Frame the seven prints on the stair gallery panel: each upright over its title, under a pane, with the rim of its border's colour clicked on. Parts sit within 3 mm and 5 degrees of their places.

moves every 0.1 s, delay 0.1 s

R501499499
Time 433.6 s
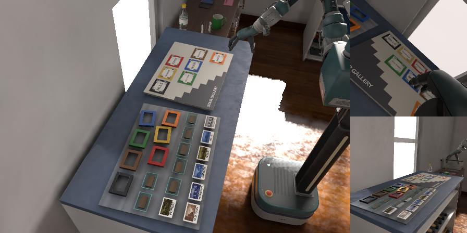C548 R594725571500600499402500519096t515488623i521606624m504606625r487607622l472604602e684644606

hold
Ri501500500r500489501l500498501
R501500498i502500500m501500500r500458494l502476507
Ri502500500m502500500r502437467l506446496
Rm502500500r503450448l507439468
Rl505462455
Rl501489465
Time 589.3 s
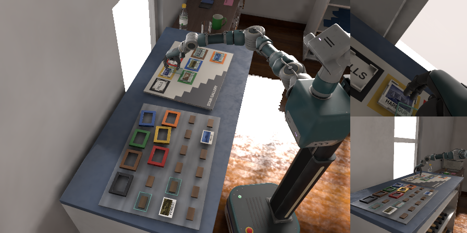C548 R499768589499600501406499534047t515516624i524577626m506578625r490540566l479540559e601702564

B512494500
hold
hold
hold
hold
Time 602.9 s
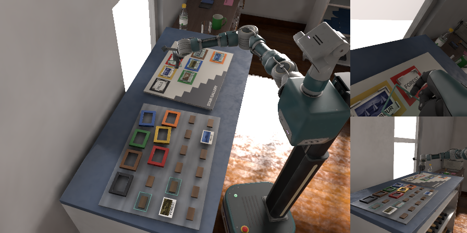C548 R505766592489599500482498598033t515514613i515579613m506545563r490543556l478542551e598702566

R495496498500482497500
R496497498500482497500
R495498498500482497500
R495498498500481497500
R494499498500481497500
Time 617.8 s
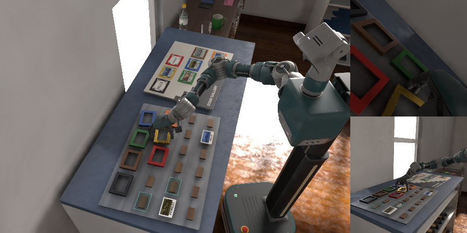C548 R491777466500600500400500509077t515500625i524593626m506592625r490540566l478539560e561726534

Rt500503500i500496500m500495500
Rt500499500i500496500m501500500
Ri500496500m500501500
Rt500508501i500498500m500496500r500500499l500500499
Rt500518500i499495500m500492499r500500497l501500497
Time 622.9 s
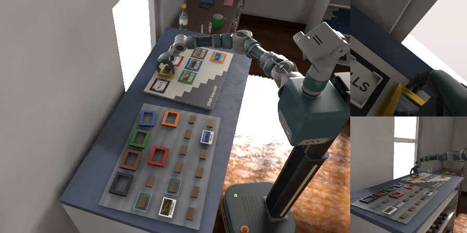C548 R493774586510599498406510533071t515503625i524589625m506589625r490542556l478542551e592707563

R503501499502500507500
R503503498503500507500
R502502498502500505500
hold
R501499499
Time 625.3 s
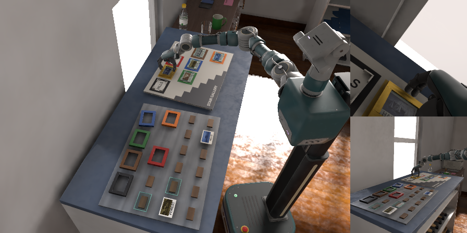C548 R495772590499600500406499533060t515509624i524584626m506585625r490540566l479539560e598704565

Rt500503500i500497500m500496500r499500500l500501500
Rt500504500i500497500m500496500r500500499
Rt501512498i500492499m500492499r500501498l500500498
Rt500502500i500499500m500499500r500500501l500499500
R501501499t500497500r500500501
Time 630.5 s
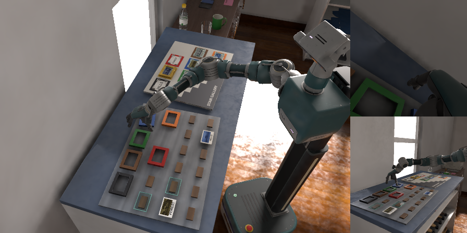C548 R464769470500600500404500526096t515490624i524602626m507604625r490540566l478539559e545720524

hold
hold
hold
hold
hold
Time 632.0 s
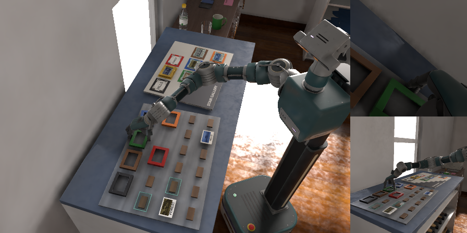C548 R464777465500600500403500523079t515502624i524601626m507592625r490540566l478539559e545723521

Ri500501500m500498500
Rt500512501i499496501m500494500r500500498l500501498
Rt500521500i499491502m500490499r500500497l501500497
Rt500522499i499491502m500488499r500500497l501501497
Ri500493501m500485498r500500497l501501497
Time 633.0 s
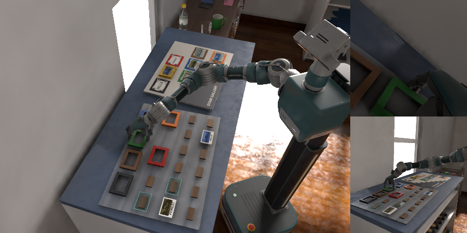C548 R464777465500600500403500523071t516507625i523594627m506592625r490540559l479540553e545723522

hold
R501499500
Rt499520499r499501499l500501499
hold
R501497500
R501492500t499520498m501484498r500502499
R503484503
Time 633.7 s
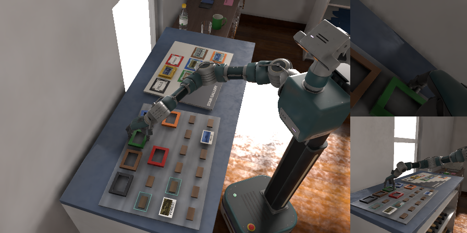C548 R464776465500600500403500523071t516507625i523594627m506592625r490542556l478542551e545723522

R507476509
R512475521
R519480534501501499500
R524487544e521487540
R526493547500501498500e525484542
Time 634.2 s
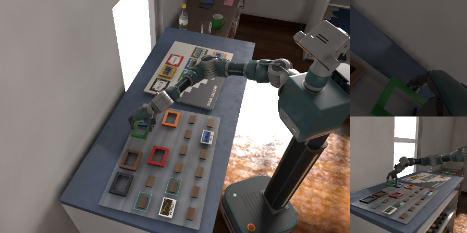C548 R470766477500600500403500524071t515507625i523594627m507592625r490543556l478542551e551717536

R526497548
R526499547500500498500
R526499547
R526499548500501498500
R526499548
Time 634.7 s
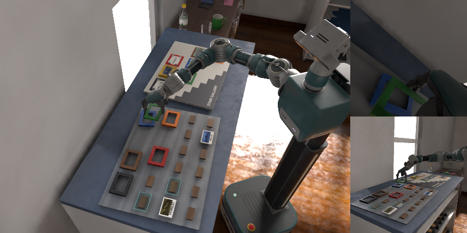C548 R484765503503600500403503525071t515507625i523594627m507592625r490543556l478542551e569708556

R526499548501501499500
R526499548501501498500
R526499548
R526499548500501499500
R526499548500501499500
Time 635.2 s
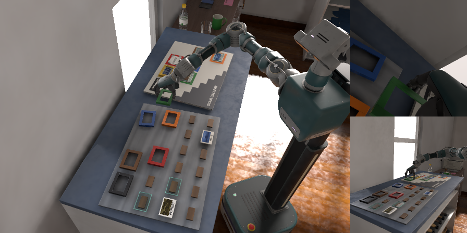C548 R498765529506600501404505526071t515507625i523594627m507592625r490543556l478542551e589693568

R527499548500501498500
R526499548500501498500
R526499548e530479504
R526499548501501499500e527481502
R526500548501501498500
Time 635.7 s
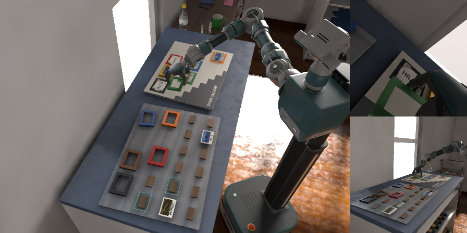C548 R512765556508600500404508528071t515507625i523594627m507592625r490543556l478542551e606679571

R526501547
R523504541500501499500
R518509533
R512513521
R506513508
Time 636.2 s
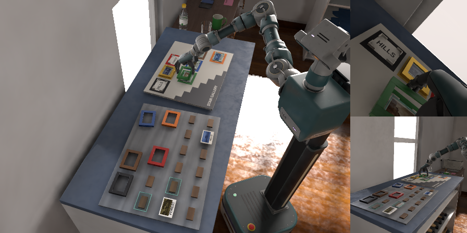C548 R524768578511599501405510529071t515507625i523594627m507592625r490543556l478542551e612673570

R502509500
R500504498t501519499m499484499
hold
hold
hold
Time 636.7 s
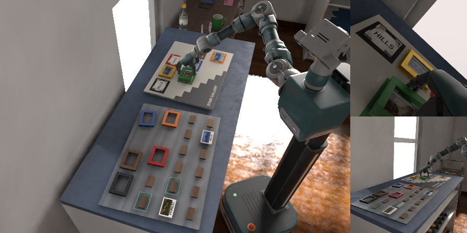C548 R524771579511599501405510529071t516507625i523594627m506592625r490543556l478542551e611674571

hold
hold
R500499498
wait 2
R501500498
hold
Rt499520498
R502502498501501500500
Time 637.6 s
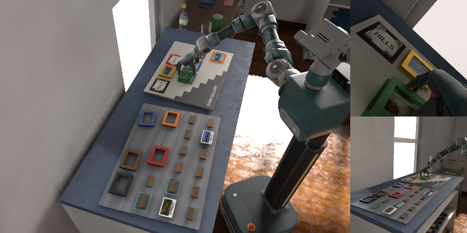C548 R524771579511599501405510529071t516507625i523594627m506592625r490543556l478542551e611674571

R503504498502501500500
R502504498
R501503499
R502503500
R503501501499501500500
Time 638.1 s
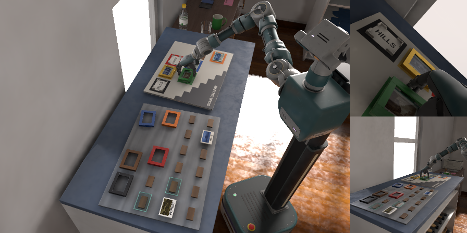C548 R525773579511599502405510530071t515507624i523594627m506592625r490543556l478542551e611675571

R503500501498501501500
R503500500497500502500
R503501499498500503500
R503501499500500504500
R503503499502500506500
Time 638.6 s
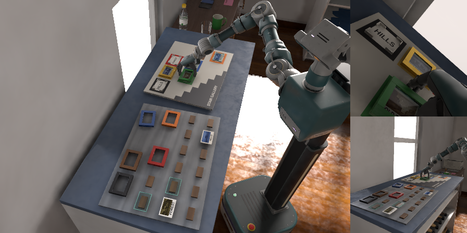C548 R526774579508600499405508531071t516507624i523594627m506592625r490543556l478542551e612674571

R502504498503500507500
R502502498502500505500
hold
hold
hold
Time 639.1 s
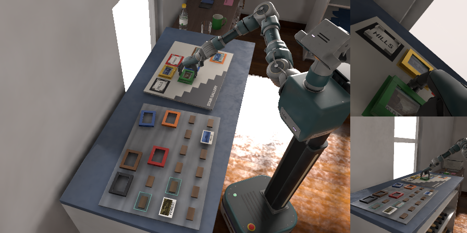C548 R526775579500600502405499530071t515507624i523594627m506592626r490543556l478542551e615676571

R499500499500500497500
R498499498501500494500
R497496497501500494500
R498493497500500495500
R498492497500500496500
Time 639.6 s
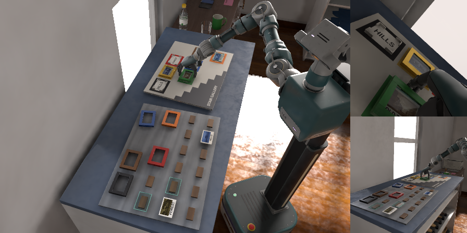C548 R525774579507600502405506531071t515507624i523594627m506592626r490543556l478542551e611674570

R499493497500500497500
R500496498500500498500
hold
hold
hold
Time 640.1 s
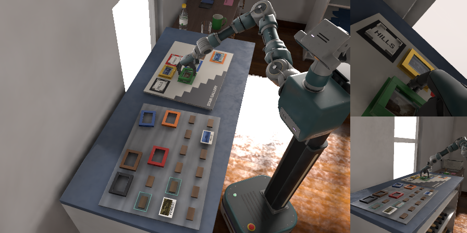C548 R525772578511599502405510531071t515507624i523594627m506592626r490543556l478542551e611673570

R501498498502500499500
R501498498504500498500
R500500498
R500504499
R501504499
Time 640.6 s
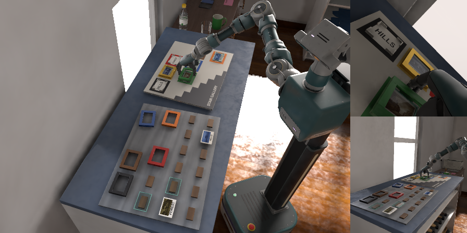C548 R525772578513599506406511531071t515507624i523594627m506592626r490543556l478542551e610674570

R502504499
R502502500
R502501501500500501500
R503500500498500501500
R503500499497500502500
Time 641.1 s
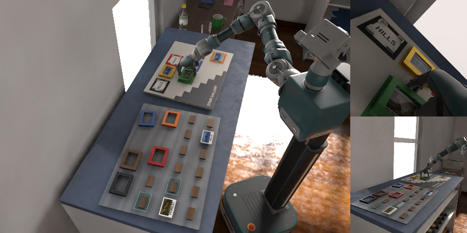C548 R525774579512599504405510531071t515507624i523594627m506592626r490543556l478542551e610674570

R503501500499500503500
R503502499501500504500t499519499i499497501m501484498
R503502499502500506500
R503503498502500507500
R502503498501500505500
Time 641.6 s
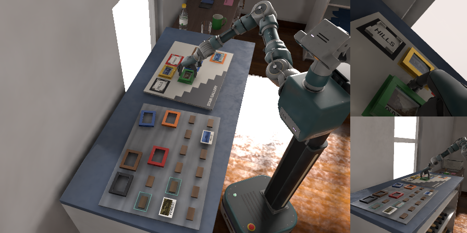C548 R526775579503600505405502531072t515507625i523595627m507592625r490543556l478542551e613675571

hold
Re495497499
hold
hold
Rt499515499m500488499
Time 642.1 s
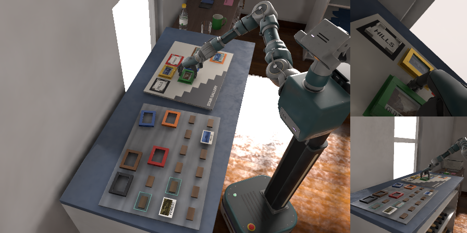C548 R526776579502600505405500531073t515506625i523595627m507593626r490543556l478542551e613674571

R501500499t500505500i500499500m500496500
Rt500499500i500501500m500501500
R501499499t500499500m500501500
R501497499t500498500i500502500m500502500
R501496499t500498500m500502500
R500493499498501501500t500496500m500503500
R498491500495502502500t500497500
R498493501496502502500t500495500i500504499r500498502l500499502
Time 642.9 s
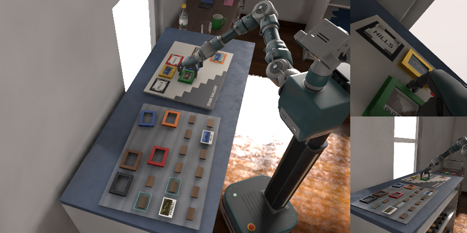C548 R526773579501600503405500532079t515502625i523596627m507597626r490543556l478542551e613673570

Rt500494500i501507498r500499504l500499503
Ri501507498r500498507l501498506
Ri501504499m499501500l500499504
R501499498t500502500i500501500m499498500r500499506l501499505
Rt500509500i500494500m500492500r500499504
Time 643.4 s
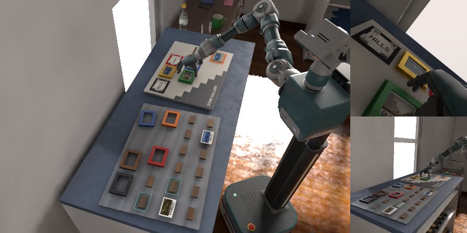C548 R525772579500600500406500533089t515496625i524602626m506598626r490541563l478540557e613672570

Rt500511500i500490500m500489500
Rt499510500i500491500m500488500
Rt499509500i500491500m500494500
Rt500503500i500490500m500495500
Rt500502500i500491500m500496500
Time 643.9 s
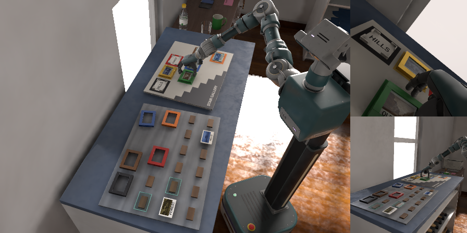C548 R525772579500600500406500533061t515510625i523588626m506584626r490540566l479539559e613672570

Ri500503500m500498500
Rt500509499i500501500m500495499r500500499l500500499
Rt500502500i500497500m500499500r500501500l500500501
Rt500505499i500495499m500496499r500500499l500500499
Rt500497500m500502500r500500501l500500501
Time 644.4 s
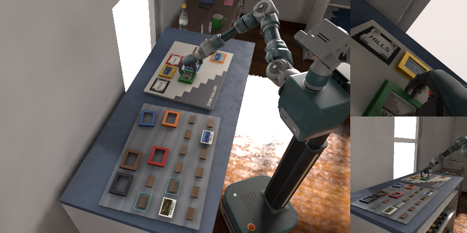C548 R525772579500600500406500533051t515515624i523583626m506579625r490540566l479539559e613672570

hold
R501502499
R501504499
R500505499
R501508499
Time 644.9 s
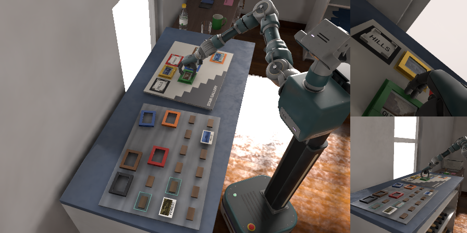C548 R525773579499600500406499533053t515513624i523581625m506581625r490540567l478539560e613673570

R501511499
R501515499
R501517499500500499500
R501519499t501501501i501500501m500501501
R501519499
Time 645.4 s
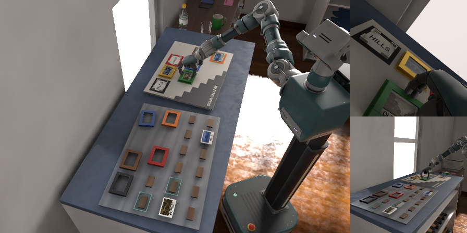C548 R525773579499600500406499533054t514512624i523581625m506581625r490540567l478539560e612673570

hold
Rt502502501
hold
R502518499t502499501i501504500m500505501
R502508499t503492501i502511500m500512501
R502498499t503487501i502516500m500517501
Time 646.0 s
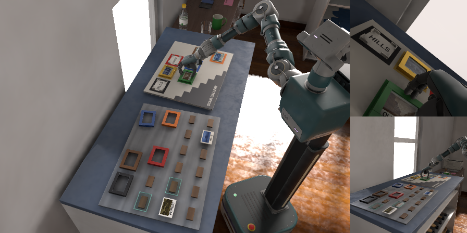C548 R525773579499600500406500534053t514513624i523581625m506581625r490540567l478539560e611673570

R501492499t503484500i501516499m500517500
R500486496t500492499i499504500m501516500
R500482486t499500499i499497500m500500499
R499482475t498502500m500494500
R497487461
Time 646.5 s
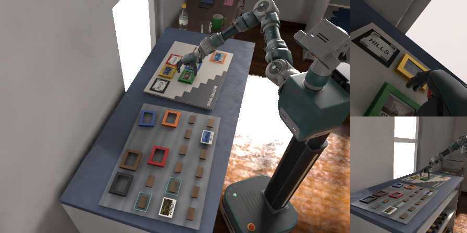C548 R524767576500600500406500533080t516500624i524594625m507597625r490540567l478539560e615669569

R494493451500499500500t499501500
R494498446
R494500444500499500500
R494501444500499500500
R493500444
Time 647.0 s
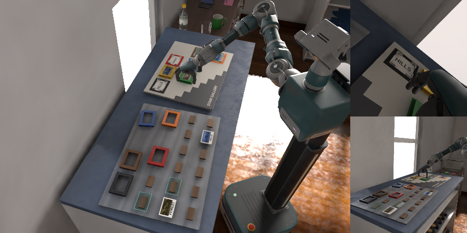C548 R521765549500600500405500532076t515501625i524592625m506593625r490540567l478539560e610676571

R494500444500499500500
R494500444
R494500445500499500500
R494500445
R495501445500499499500
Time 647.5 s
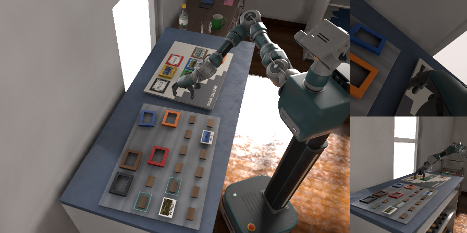C548 R517765519499600500405499531076t515501625i524592625m506593625r490540567l478539560e592691569

R495501444
R494500445500499500500
R494499445e458531474
R495499445500499500500e458527469
R495499444
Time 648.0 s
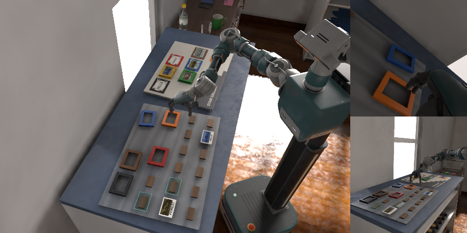C548 R513765490500600500404500529076t515501625i524592625m506593625r490540567l478539560e569709556

R495500445500499500500
R495500445
R495500445500499500500
R495500445e471514453
R496500445500499501500e474510452
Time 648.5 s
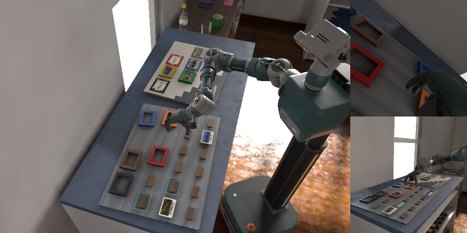C548 R510765460501600500404500528076t515501625i524592625m506593625r490540567l478539560e549721531

R495499445500499501500
R495499445500499500500
R495499445500499500500
R495500445
R495500445500499501500e491500449
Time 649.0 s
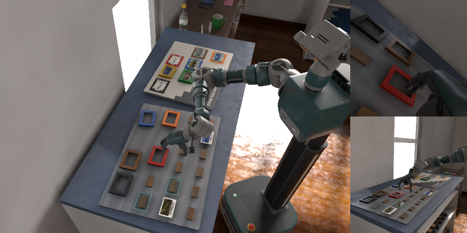C548 R506765430500600501404500526076t515501624i524592625m506593625r490540567l478539560e540725503

R495499446e494497450
R495499446499499500500e498497449
R495499445499498500500e501496448
R495499445e504493447
R496501446
